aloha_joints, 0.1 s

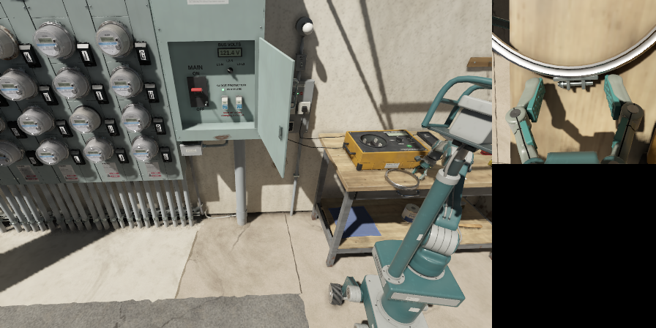R joints 21 46 70 17 78 -136, 581 -153 22, -12 35 -93, 94 34 1, 51. Base. Camera -776 690 995, 81 12 -58, 14 -99 -1
[0.365, 0.801, 1.229, 0.294, 1.368, -2.377, 0.72, 0.000, 0.000, 0.000]

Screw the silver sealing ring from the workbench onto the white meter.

[0.362, 0.803, 1.245, 0.295, 1.349, -2.380, 0.72, 0.000, 0.000, 0.000]
